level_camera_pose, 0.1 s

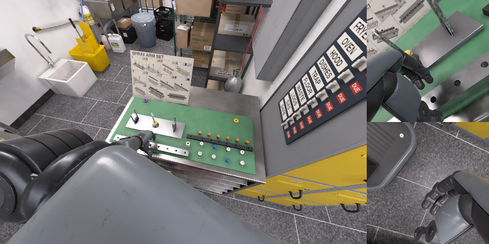R 272 917 -272, -40 62 -67, 31 78 54, 32, tips 17 23 124, 26 71 125, 6 71 124, -15 71 121. L -184 686 297, -1 100 0, -23 0 -97, 47, tips 17 -15 124, 26 -78 125, 6 -79 125, -13 -40 66. Base. Head 31 57. Camera 1619, 0 84 54, 100 0 0
R568729182460562433531578554032t500500500i500500500m500500500r500500500 L454671324499600500477500403047t500500500i500500500m500500500r500500500 B500500500 E500500

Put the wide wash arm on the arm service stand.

R568729182460562433531578554031i500500499m500499500 L454676325499600500478500402040t500496500i499505500m500505500r500500501
